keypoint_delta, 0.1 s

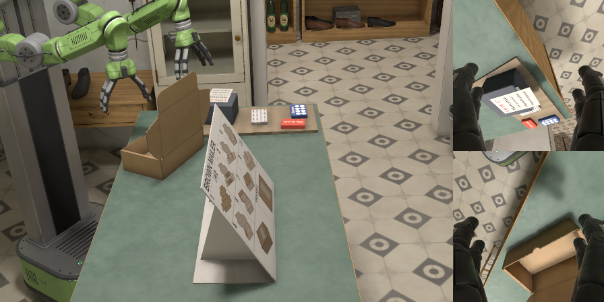R -381 798 1800, 0 100 0, 90 0 44, 126, tips 18 -74 147, 18 74 147, -18 74 147, -18 -74 146. L -166 799 2054, 17 98 -12, 59 0 81, 126, tips 18 74 147, 18 -74 147, -18 -74 147, -18 74 147. Base. Camera 949, -3 49 87, 100 6 0

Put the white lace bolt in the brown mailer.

R501500500t500501500i500500500m500500499r500500500 L501500500t500500500i500500500m500500500r500500500 B478556466
